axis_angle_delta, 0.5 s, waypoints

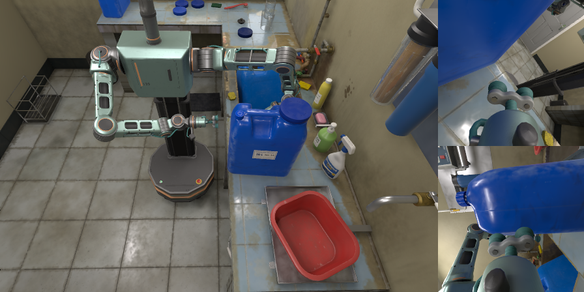R 312 294 1145, 2 100 5, 17 4 -98, 40. L 176 520 1016, 19 -81 -55, -77 -47 43, 40. Camera 1097 269 2039, -58 2 -81, 2 100 2

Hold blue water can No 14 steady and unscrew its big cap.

right position: -2.9 -1.1 0.6; rotation: 0.22 -0.93 0.30 32.9
left position: 2.0 3.8 17.3; rotation: 0.83 -0.15 -0.54 28.2
